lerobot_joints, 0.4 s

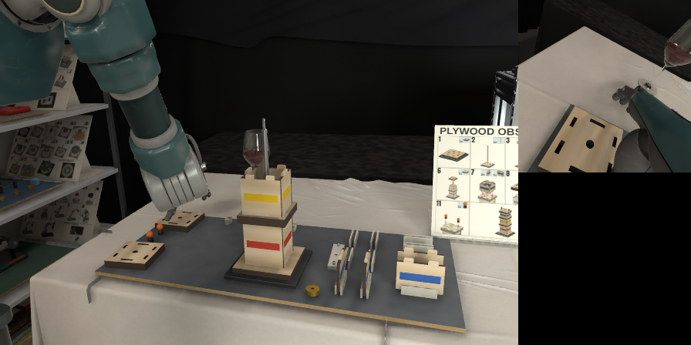R joints 25 0 -38 64 -3 -45 47, 609 69 62, 7 22 -97, 100 -3 7, 96, tips 13 -34 108, 21 126 110, 4 128 109, -15 121 110, -31 117 92. Torso joints 810. Base. Camera -378 -527 498, 90 33 -29, 33 -94 -5
{"j1.pos": 25.3, "j2.pos": 0.3, "j3.pos": -37.6, "j4.pos": 64.3, "j5.pos": -3.5, "j6.pos": -45.3, "j7.pos": 47.5, "grip.pos": 100, "thumb_x.pos": 13.4, "thumb_y.pos": -34.4, "thumb_z.pos": 108.3, "index_x.pos": 21.3, "index_y.pos": 126.1, "index_z.pos": 109.8, "middle_x.pos": 4.2, "middle_y.pos": 128.1, "middle_z.pos": 109.5, "ring_x.pos": -15.0, "ring_y.pos": 121.5, "ring_z.pos": 109.8, "little_x.pos": -31.2, "little_y.pos": 117.1, "little_z.pos": 92.4, "t1.pos": 810.2, "forward.pos": 0.0, "left.pos": 0.0, "turn_left.pos": 0.0}

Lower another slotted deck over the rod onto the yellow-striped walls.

{"j1.pos": 25.3, "j2.pos": 0.1, "j3.pos": -37.5, "j4.pos": 63.1, "j5.pos": -3.8, "j6.pos": -44.3, "j7.pos": 47.7, "grip.pos": 100, "thumb_x.pos": 14.7, "thumb_y.pos": -24.3, "thumb_z.pos": 116.4, "index_x.pos": 21.1, "index_y.pos": 117.7, "index_z.pos": 117.2, "middle_x.pos": 4.2, "middle_y.pos": 118.0, "middle_z.pos": 118.0, "ring_x.pos": -12.5, "ring_y.pos": 117.7, "ring_z.pos": 114.9, "little_x.pos": -27.8, "little_y.pos": 115.3, "little_z.pos": 94.1, "t1.pos": 810.2, "forward.pos": 0.0, "left.pos": 0.0, "turn_left.pos": 0.0}
